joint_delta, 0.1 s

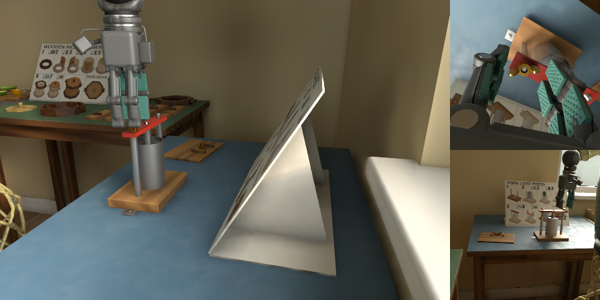R joints 107 33 63 128 -89 -67 92, 533 -27 188, 0 1 -100, 0 100 1, 50. Torso joints 696. Base. Camera 739 -646 329, -5 95 -32, 100 5 0

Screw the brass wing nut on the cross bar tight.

R499501500502494501248500 T501
